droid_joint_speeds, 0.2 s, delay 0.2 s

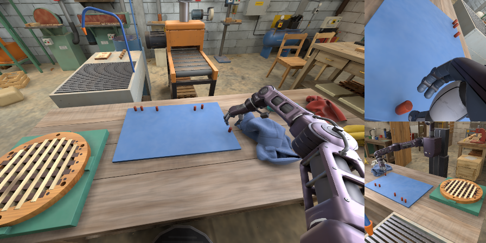R joints 79 39 -82 44 120 -74 -78, 597 -245 70, 0 0 -100, 24 97 0, 27, tips 13 20 104, 20 59 105, 5 59 105, -9 34 55, -18 33 50. Torso joints 591. Base. Camera 133 -1 536, 71 1 -70, 2 -100 0

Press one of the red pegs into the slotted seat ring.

[-0.09, 0.05, 0.02, 0.10, -0.01, 0.09, 0.00, 0.67, 0.000, 0.000, 0.000, 0.000, 0.000, 0.000, 0.000, 0.000, 0.000, 0.000, 0.000, 0.000, 0.000, 0.000, 0.000, 0.000, 0.000, 0.000, 0.00]
